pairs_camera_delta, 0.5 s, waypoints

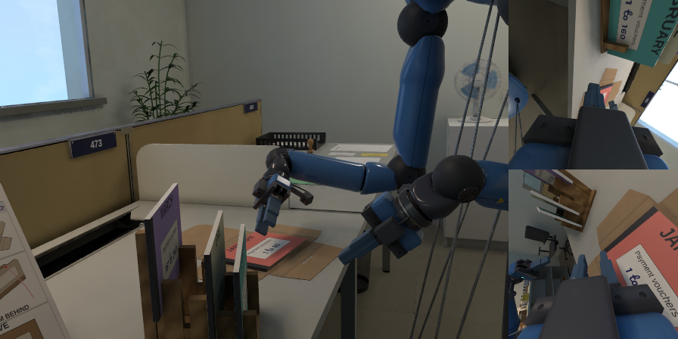R 26 124 1088, -19 64 -74, -49 59 64, 26. L 162 149 839, -69 60 41, -62 -78 9, 0. Base. Camera 1176, -4 -98 -20

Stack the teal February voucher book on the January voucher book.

R: position x=-30 y=-1 z=-121 rotation rx=-14.4 ry=-25.5 rz=+31.8 | L: position x=+0 y=+0 z=+0 | base forward=+0 left=+0 turn_left=+0.0
